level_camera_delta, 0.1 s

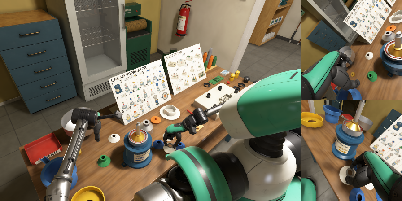R 143 770 578, -9 96 -25, -94 0 33, 15, tips 15 25 124, 15 66 126, 6 44 67, -10 41 60, -22 41 54. L -188 606 505, 0 100 0, 23 0 -97, 36, tips 15 -11 125, 15 -82 125, 6 -43 74, -10 -40 66, -22 -39 60. Camera 1586, 4 64 77, 100 -6 0

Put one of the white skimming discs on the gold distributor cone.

R482447498500500500485t500505499i500495498m500500500r500500500l501499500 L500500500500500500501t500500500i500500500m500500500r500500500l500500500
